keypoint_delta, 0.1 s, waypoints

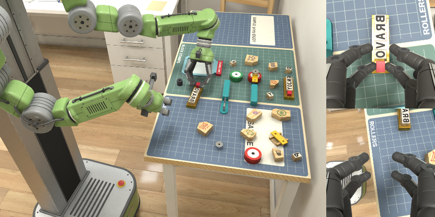R -66 800 873, 21 79 58, 94 0 -33, 36, tips 18 -26 146, 18 27 146, -18 27 147, -18 -26 146. L 91 865 1073, -19 85 -48, -93 0 36, 25, tips 18 21 146, 18 -21 146, -18 -13 147, -18 14 148. Base. Camera 916, -4 68 73, 100 6 0

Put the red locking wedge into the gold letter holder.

R499500499504500500496500503i500500500m500500500r500500500 L499503499497501502505501499t500499500i500500500m500507498r500493498 B500500500
